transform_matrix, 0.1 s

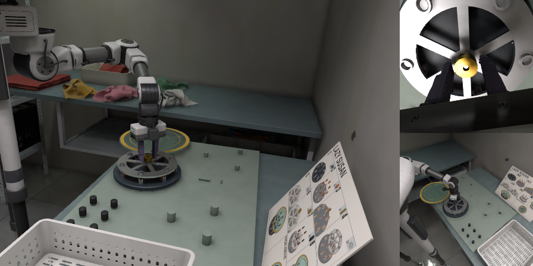R 516 -259 83, 0 0 -100, 100 -1 0, 39. Base. Camera 39 -1178 579, 56 74 -36, 81 -58 7
matrix: 0.009 1.000 0.000 0.516 1.000 -0.009 0.002 -0.259 0.002 0.000 -1.000 0.083; gripper: 0.039
base: 0.000 0.000 0.000

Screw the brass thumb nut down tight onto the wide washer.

matrix: -0.026 1.000 0.000 0.515 1.000 0.026 0.002 -0.259 0.002 0.000 -1.000 0.083; gripper: 0.044
